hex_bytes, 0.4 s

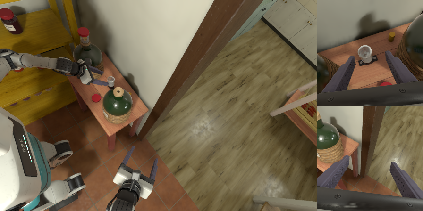R 120 715 96, 33 64 69, 90 0 -43, 100. L -114 899 564, 60 74 30, 46 -1 -89, 74. Camera 1058, 23 88 41, 97 -25 0

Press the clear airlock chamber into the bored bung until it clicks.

8008008008008008003827727749778C18047506BF
